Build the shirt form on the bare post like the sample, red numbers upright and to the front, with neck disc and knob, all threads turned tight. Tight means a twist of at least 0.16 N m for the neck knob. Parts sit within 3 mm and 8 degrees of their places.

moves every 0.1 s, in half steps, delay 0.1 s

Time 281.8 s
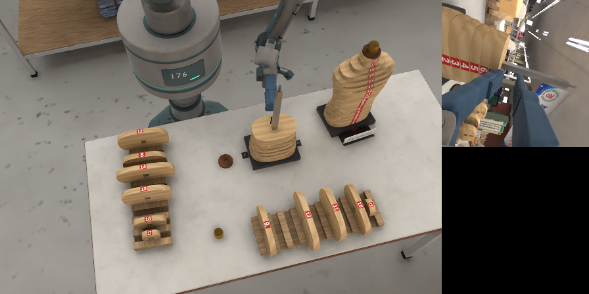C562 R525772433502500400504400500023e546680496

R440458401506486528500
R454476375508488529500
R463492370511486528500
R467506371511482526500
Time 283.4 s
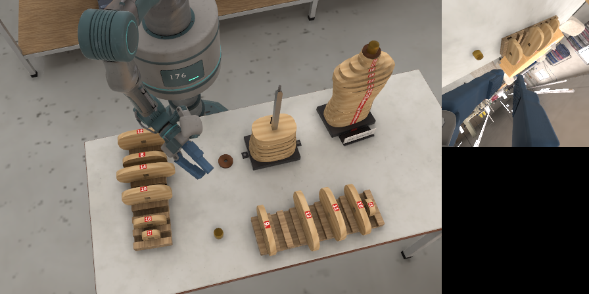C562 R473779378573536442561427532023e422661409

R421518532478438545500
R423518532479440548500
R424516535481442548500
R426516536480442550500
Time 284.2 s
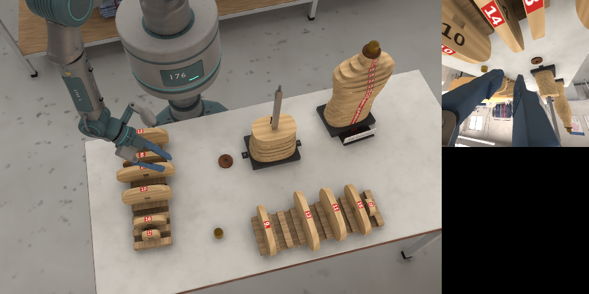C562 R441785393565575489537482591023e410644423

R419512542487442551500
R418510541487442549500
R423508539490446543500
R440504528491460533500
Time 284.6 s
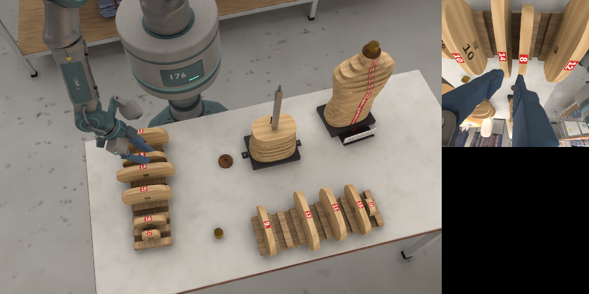C562 R424788402539592502501498600023e412637427

R462502515493474523500
R484500507
hold
hold
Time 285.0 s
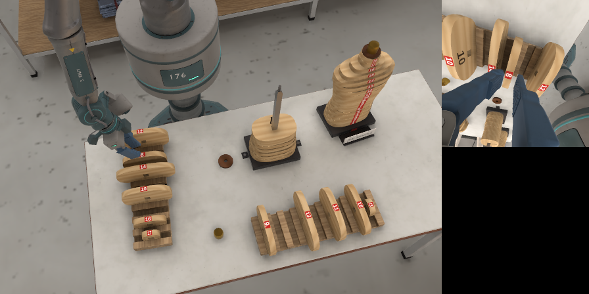C562 R417788405526596503486500599023e413636429

hold
hold
R504498501
hold
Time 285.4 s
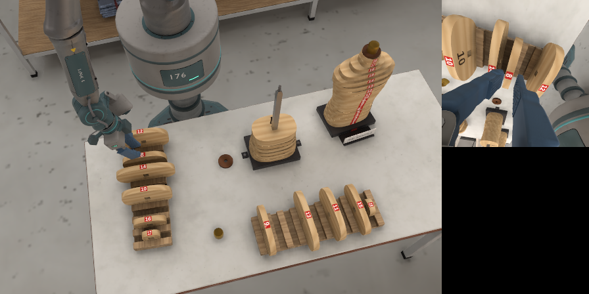C562 R417789405526597504486500599023e413636428

R504498501
hold
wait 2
R501500503
R501504503
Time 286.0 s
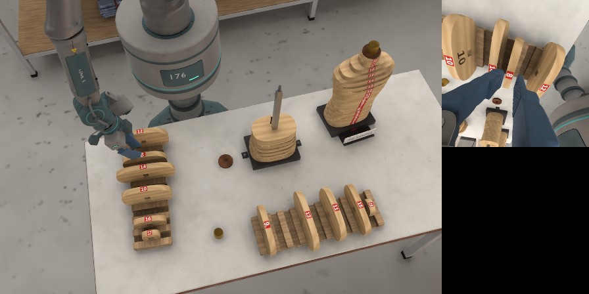C562 R418789405526597504486500599023e413636428

R502512501
R502520501
R504526501
R506530502
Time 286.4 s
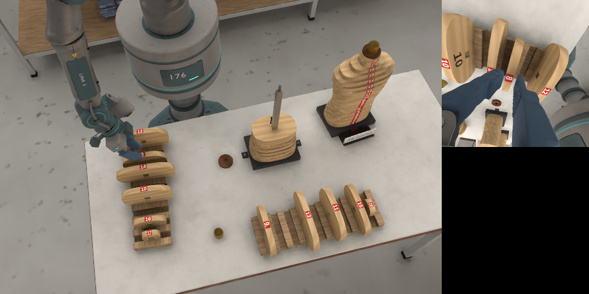C562 R418793405526596504486500599023e412639426

R507534503
R506536502
R504528501
R503518503
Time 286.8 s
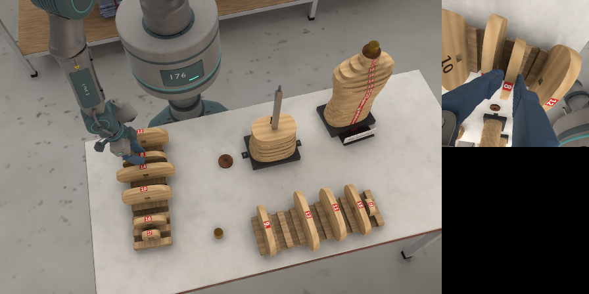C562 R419800405526596504486500599023e411645422

R503506503
hold
hold
R502498501500500500477
hold
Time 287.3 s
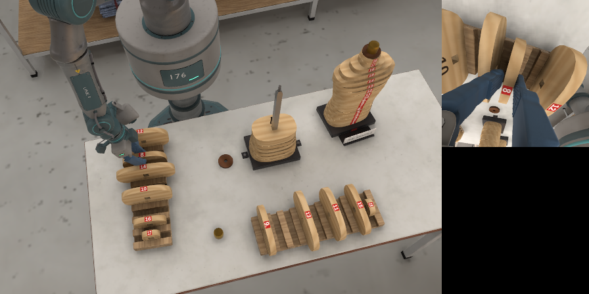C562 R419801405526597504486500599023e411646421

hold
R501498503
R501498503
hold
R502498501
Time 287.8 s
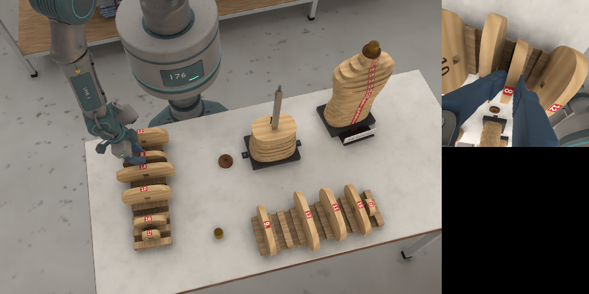C562 R419801404526596504486500599017e411646421

hold
R503498499
hold
R500496500
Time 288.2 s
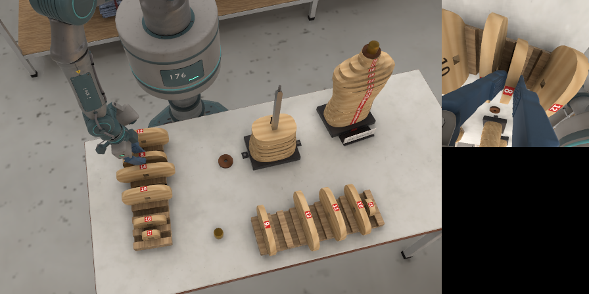C562 R419801404526597504486500599017e411646421

R499482502
R501462503
R501432503
R502406501
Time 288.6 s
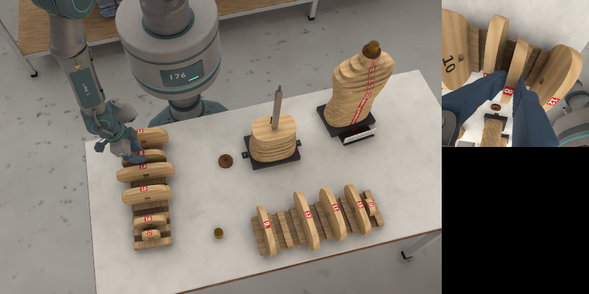C562 R419795404526597503486500599017e413640424

R509392499501502498500
R520390497500504494500
R545400490501510486500
R572410481501516475500
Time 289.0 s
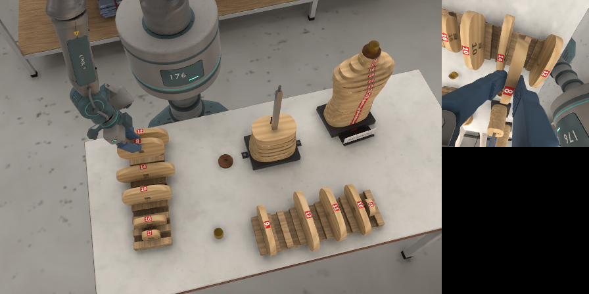C562 R423773403530595503490501599017e420624437

R601420473502522462500
R621422466501528453500
R630422463501532447500
R630418463503534443500
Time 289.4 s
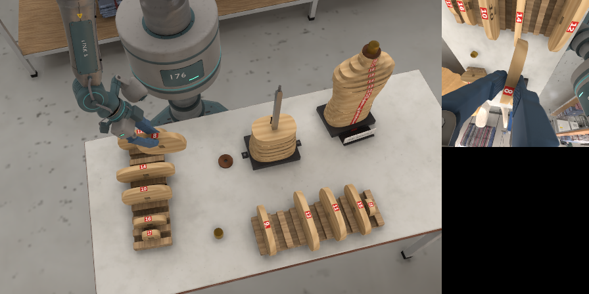C562 R446757396556583496508499600017e425620441

R628414464502534439500
R626410463502534439500
R623408464502534439500
R620406467505532438500
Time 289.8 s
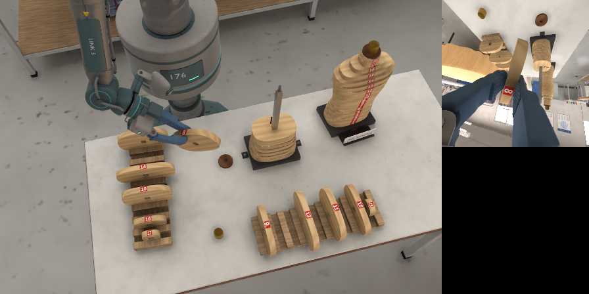C562 R473739389582555482529489595017e430619440

R619404469505532438500
R617404470506532440500
R615404474506532440500
R614402478504530441500
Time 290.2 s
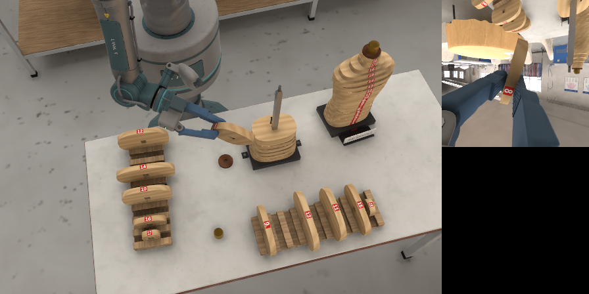C562 R497720382591519464540469586017e441619438

R612404483504530441500
R612404488505530442500
R613408497505534442500
R609412506507536443500
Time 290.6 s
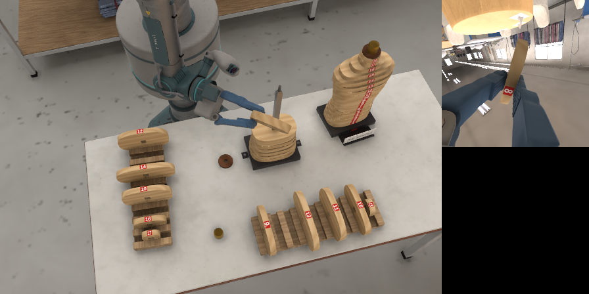C562 R520700379582485445541449576017e461619440

R596428523511538444500
R580446538515538446500
R558474555520538448500
R538500567525538452500
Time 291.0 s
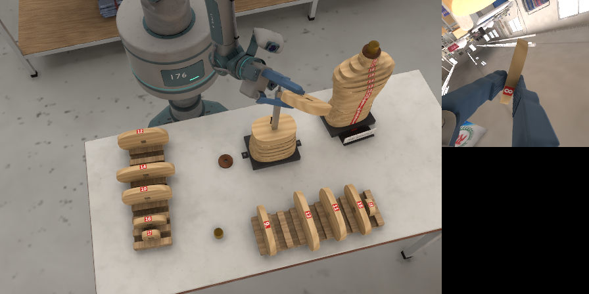C562 R538689386555466424535426558017e487620453

R515530583533540455500
R495554597538540457500
R476574606539538460500
R463588606541536462500
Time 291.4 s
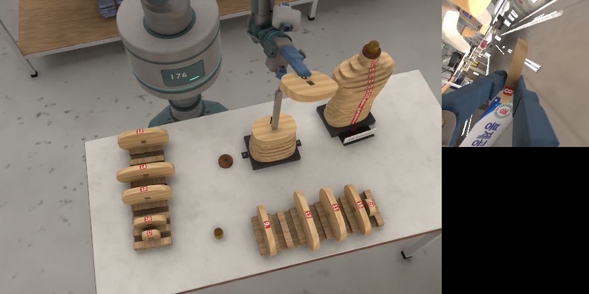C562 R539699404523476406520406529017e507622474

R457596599538534468500
R454592590534532473500
R462572569525524480500
R472548545517516485500
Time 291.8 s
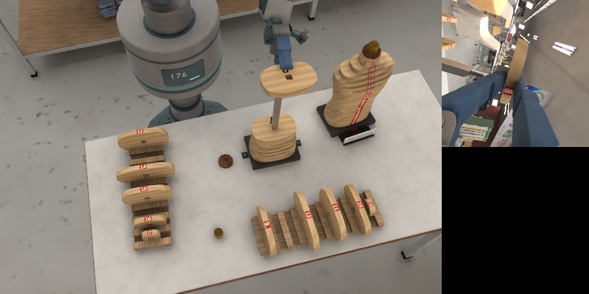C562 R532717423501496400503400504017e516626490

R483524521
hold
R495500502500502500500
R497498501500502500500
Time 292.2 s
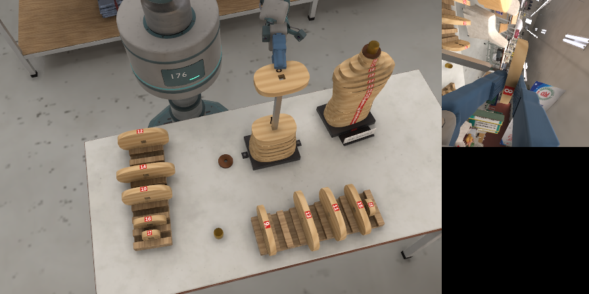C562 R530720425497500400500400500017e517627493

hold
R497498501
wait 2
R495496502
R493496502
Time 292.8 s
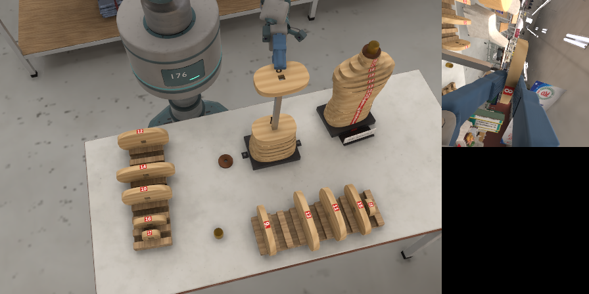C562 R530720425496500400500400500017e517627493

hold
R496498500
hold
hold
R497498501
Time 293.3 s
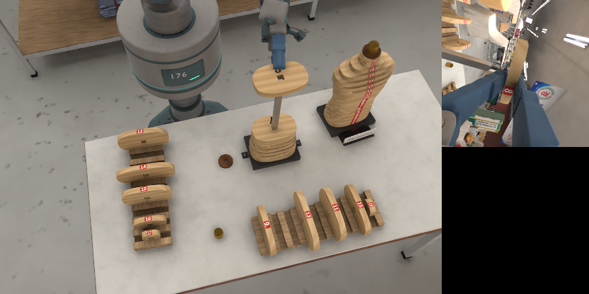C562 R529720425496500400500400500017e517627492

R497502501
R497508501500502500500
R497514501
R499520502498502499500
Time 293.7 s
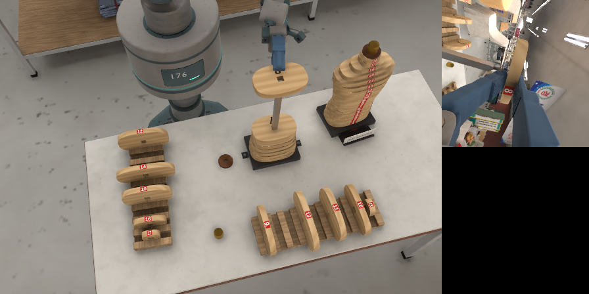C562 R529722425495500400500400500017e519629492

R499526502
R497530501
R496536500
R496546500
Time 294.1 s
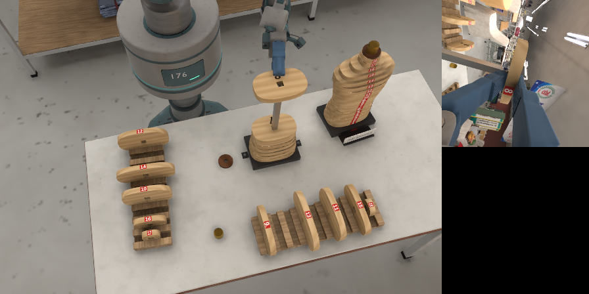C562 R529729425495499400500400501017e525636491

R497560501
R497584501
R497602501
R497612501
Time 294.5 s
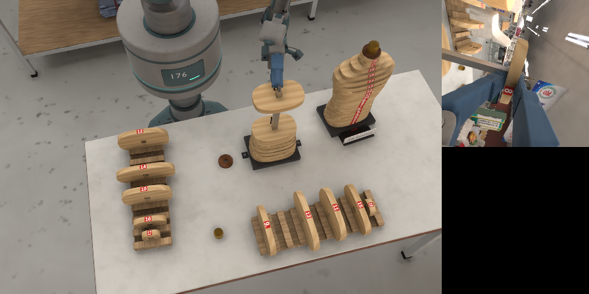C562 R530746425495499400500400501017e536653490

R497610501
R496598500
R496582500
R497558501
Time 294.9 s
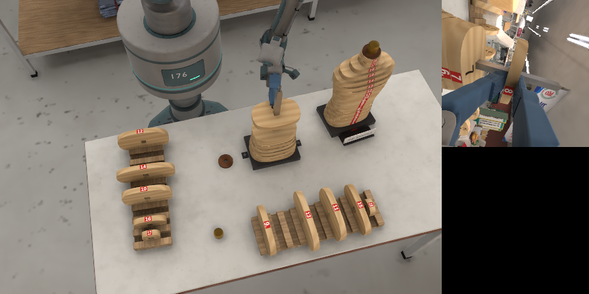C562 R529767425495499400500400501017e544675489

R497534503
R497514501
hold
hold
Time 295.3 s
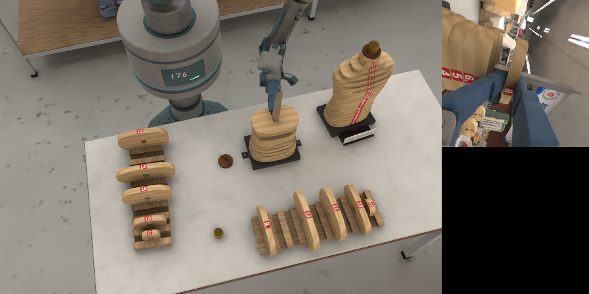C562 R529773425495499400500400501017e545679489

hold
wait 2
R497494501
hold
hold
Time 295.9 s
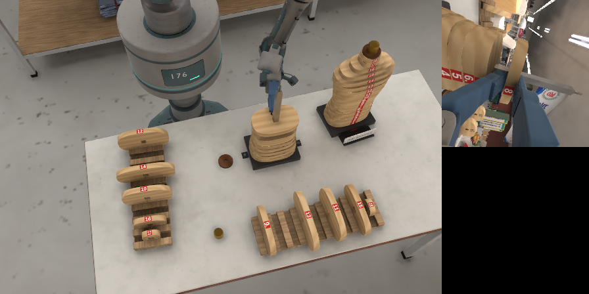C562 R529772425495500400500400500017e545679489

hold
R499498502500500500510
R499498502500500500506
hold
hold
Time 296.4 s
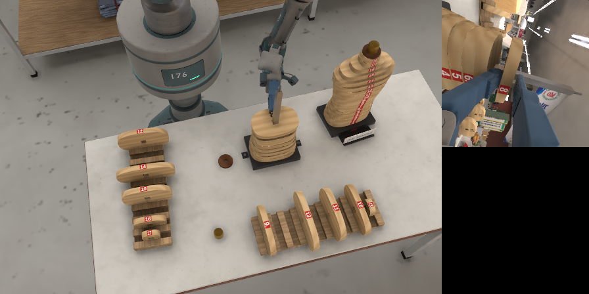C562 R530773425495500400500400500026e545679489

hold
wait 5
R497494507
R497494518
R500492534502500501500
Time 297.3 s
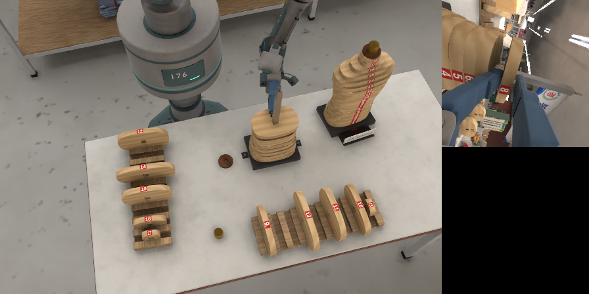C562 R530773425495500400500400500026e545679491

R506492550505498504500
R523484552514492514500
R547476540530482529500
R568470512546474537500
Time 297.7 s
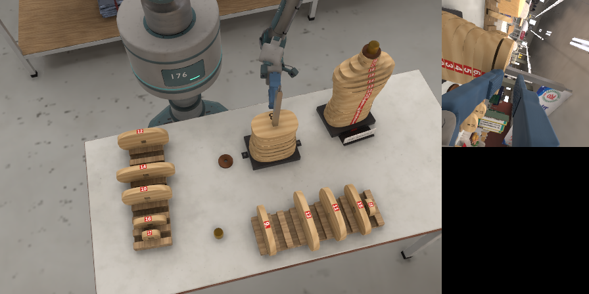C562 R533771435499506400507400493023e543669500

R584466488555468541500
R593466461559462540500
R596468436559458536500
R589474410554452532500
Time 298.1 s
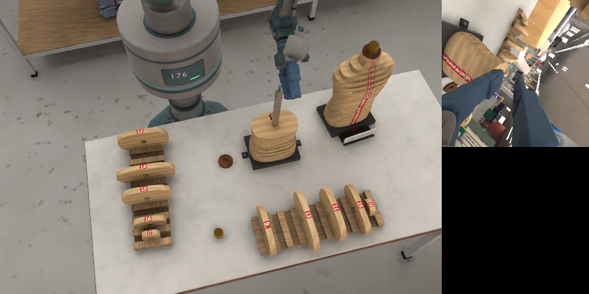C562 R551764430514545412540416463023e526638487

R578482389547448527500
R556492372540446524500
R534500363533444519500
R506512358527446519500
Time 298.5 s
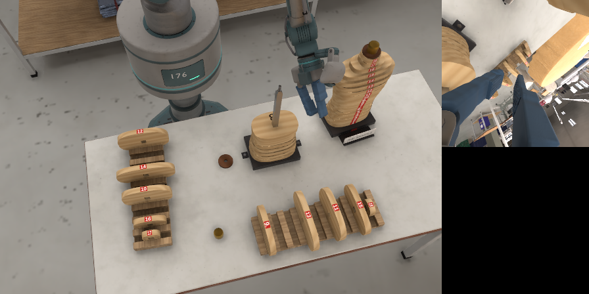C562 R566762406529574439569440460023e509629463

R482522360521448519500
R462530367515452521500
R443536377510456523500
R430540387508460524500
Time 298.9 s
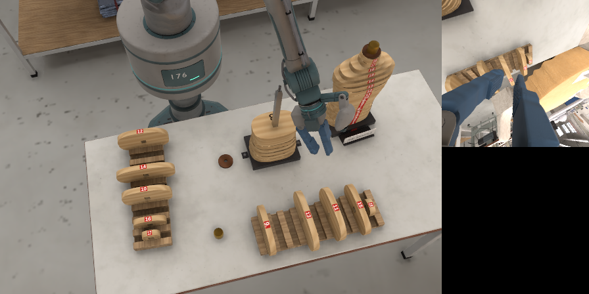C562 R561767378535586462588456482023e499636442

R420542398504464527500
R408546411502468529500
R398548420501472530500
R395548429500476532500
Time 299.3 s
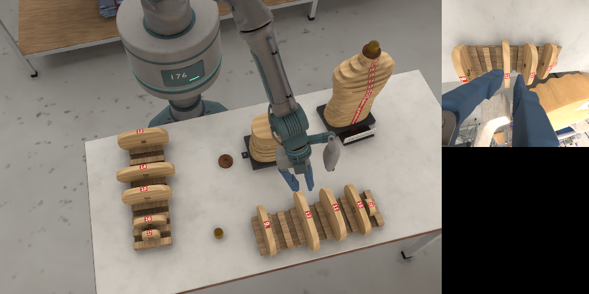C562 R544776357525593473597476505023e493647427

R394546437498478533500
R409538452497484529500
R434526470496490520500
R465512486498494512500
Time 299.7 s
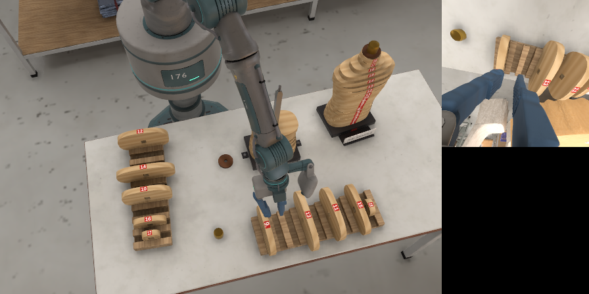C562 R524786345508597475598497519023e489654420

R486504497
hold
hold
hold
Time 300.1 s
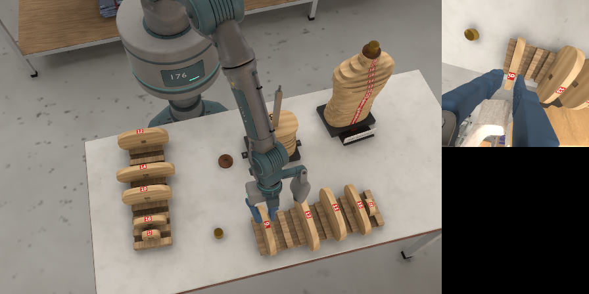C562 R521787344505597475598500521023e488655419

hold
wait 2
R501498503
hold
hold
